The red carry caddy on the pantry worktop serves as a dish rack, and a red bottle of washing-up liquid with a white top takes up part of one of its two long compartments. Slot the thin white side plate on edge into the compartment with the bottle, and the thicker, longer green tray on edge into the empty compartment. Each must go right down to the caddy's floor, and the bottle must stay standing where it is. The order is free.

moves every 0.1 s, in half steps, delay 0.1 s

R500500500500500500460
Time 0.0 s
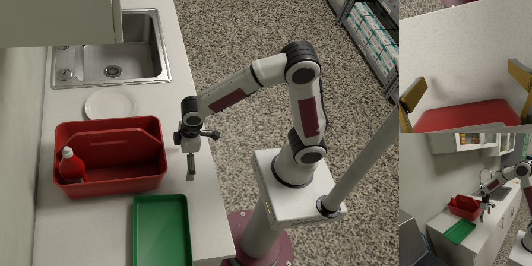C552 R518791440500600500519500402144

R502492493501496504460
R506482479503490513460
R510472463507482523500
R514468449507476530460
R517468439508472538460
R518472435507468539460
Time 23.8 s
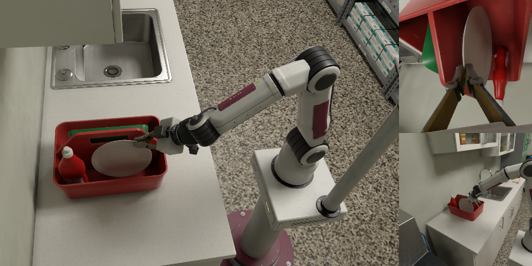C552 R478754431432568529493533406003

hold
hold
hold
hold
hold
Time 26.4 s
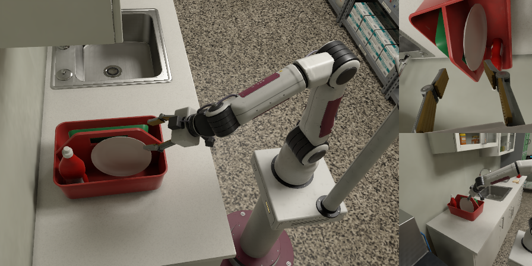C552 R488737427433568529493533406070

done
